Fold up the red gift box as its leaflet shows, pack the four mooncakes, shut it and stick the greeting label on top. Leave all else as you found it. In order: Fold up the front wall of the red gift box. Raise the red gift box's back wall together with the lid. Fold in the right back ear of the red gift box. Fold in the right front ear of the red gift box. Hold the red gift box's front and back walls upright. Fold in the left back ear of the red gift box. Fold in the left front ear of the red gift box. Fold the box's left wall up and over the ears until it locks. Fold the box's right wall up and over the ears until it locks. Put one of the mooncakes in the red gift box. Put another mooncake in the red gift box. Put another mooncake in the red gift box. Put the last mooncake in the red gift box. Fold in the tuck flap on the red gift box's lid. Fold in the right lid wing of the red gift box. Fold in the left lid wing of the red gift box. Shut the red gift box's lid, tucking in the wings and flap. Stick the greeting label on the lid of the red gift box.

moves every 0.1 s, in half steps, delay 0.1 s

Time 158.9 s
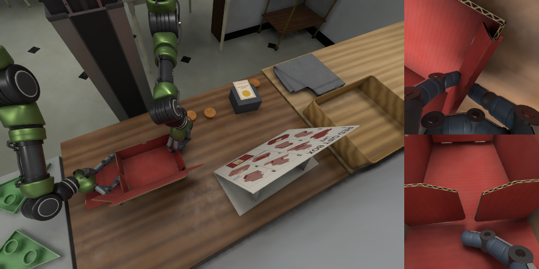C562 R420676297579557523534490406126t500398628i512604628m488495636e371592337 L479668324489595469571529564000t500503641i512481647m488522597e467596415

R432454474457518490500t500498498 L497514502510500473500t500505505
R435450479458512494500m500497498 L497516502512502473500t500509508
R442450482458506499500 L497518502514502472500t500510508
R454454487461494499500 L499522503512500473500t500509505
R466460492462484498500 L501524506512500473500t500502501
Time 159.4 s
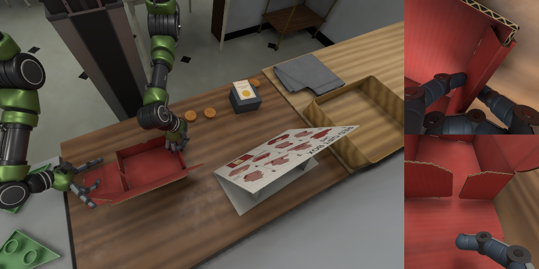C562 R407668291584555500524464410126t500396626i512604628m488490630e367596354 L479669324505597475574514565000t500511647i512489645m488522596e467596410

R475464493465476499500 L501528506511500478500t500496498m500498506
R480468493467470498500 L502532508509500483500
R485470494468466500500 L502532508
R489474493468464500500 Lt500494497m500496507
R492474493468462500500 L503522510t500495497m500493511
